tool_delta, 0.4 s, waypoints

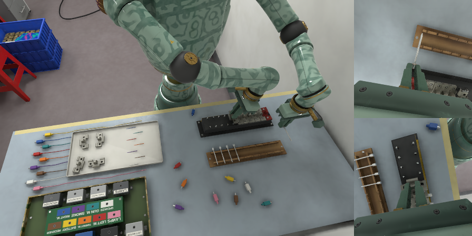R 239 686 455, -28 96 -6, -17 2 99, 11. L 428 680 401, 0 100 -1, -98 0 -17, 8. Base. Camera 769, 0 84 54, 100 0 0

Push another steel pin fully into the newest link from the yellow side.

R496500513500500499489 L499500500500500500492 B500500500
